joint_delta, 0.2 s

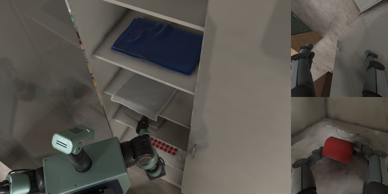R joints -3 10 83 -60 -32 157, 573 -429 57, 79 -52 -33, -48 -85 19, 68, tips 0 -46 145, 12 43 146, -12 36 146. L joints 15 128 136 -52 75 -54, 314 327 441, 0 0 -100, 0 -100 0, 126, tips 0 75 145, 12 -74 147, -12 -74 147. Torso joints 786. Camera -436 -177 1691, 55 -11 -83, -29 -96 -6

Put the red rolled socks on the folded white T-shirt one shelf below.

R498499501497500503485t500508500i500492500m500494499 L500499500499501501500
